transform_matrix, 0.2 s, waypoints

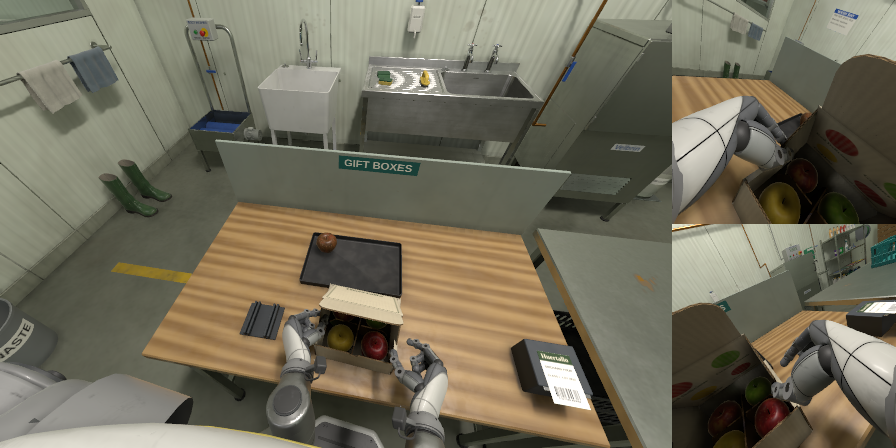R 354 -84 150, 67 52 -52, 65 -75 9, 17, tips 15 28 134, 17 74 136, 7 47 80, -11 43 71. L 387 121 138, 76 -40 -51, -47 -88 -1, 0, tips 18 -44 134, 17 -61 135, 7 -48 68, -11 -47 60. Camera 128 19 779, 66 17 -73, 24 -97 0
right matrix: 0.348 0.651 0.674 0.354 0.400 -0.754 0.522 -0.084 0.848 0.088 -0.522 0.150; gripper: 0.017; thumb: 0.015 0.028 0.134; index: 0.017 0.074 0.136; middle: 0.007 0.047 0.080; ring: -0.011 0.043 0.071
left matrix: 0.443 -0.471 0.763 0.387 -0.247 -0.882 -0.401 0.121 0.862 -0.011 -0.507 0.138; gripper: 0.000; thumb: 0.018 -0.044 0.134; index: 0.017 -0.061 0.135; middle: 0.007 -0.048 0.068; ring: -0.011 -0.047 0.060

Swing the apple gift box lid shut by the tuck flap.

right matrix: 0.167 0.698 0.697 0.340 0.618 -0.625 0.477 -0.108 0.768 0.351 -0.535 0.190; middle: 0.007 0.048 0.079; ring: -0.011 0.043 0.070
left matrix: 0.445 -0.482 0.755 0.387 -0.252 -0.876 -0.411 0.121 0.860 -0.007 -0.511 0.136; thumb: 0.022 -0.061 0.128; index: 0.021 -0.038 0.126; middle: 0.007 -0.048 0.069; ring: -0.011 -0.046 0.060
